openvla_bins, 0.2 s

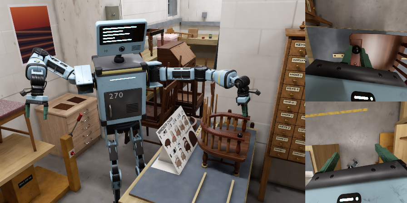R -666 86 1383, -7 100 6, -96 -8 27, 110. L 590 78 1536, 20 94 26, -58 33 -74, 25. Base. Camera 1755, -2 -92 -39

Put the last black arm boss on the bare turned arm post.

128 128 128 128 128 128 254 128 128 128 128 128 128 0 128 128 128
